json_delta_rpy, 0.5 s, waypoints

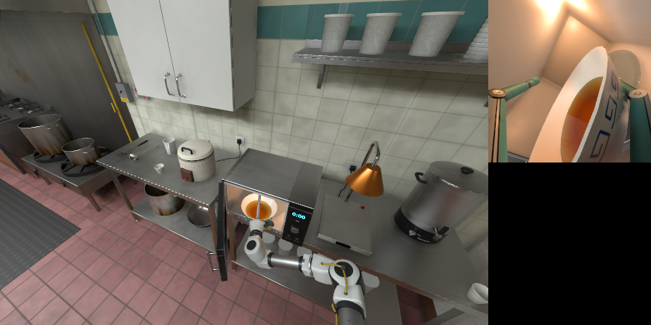R 845 -91 155, 99 -14 -6, -6 1 -100, 140, tips 0 -76 199, 67 39 200, -66 38 200. Base. Head 0 36. Camera 117 -7 984, 81 0 -59, 0 -100 0

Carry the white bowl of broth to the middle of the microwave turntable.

{"arm": {"position": {"x": 104.6, "y": -37.0, "z": -0.4}, "rotation": {"roll": 0.0, "pitch": 0.1, "yaw": -5.3}, "grip": 0.71, "thumb": {"thumb_x": 0.0, "thumb_y": -0.6, "thumb_z": -0.1}, "index": {"index_x": -5.1, "index_y": -5.0, "index_z": 1.0}, "middle": {"middle_x": 5.0, "middle_y": -4.0, "middle_z": 0.0}}, "base": {"forward": 0.1, "left": -0.2, "turn_left": 0.0}}
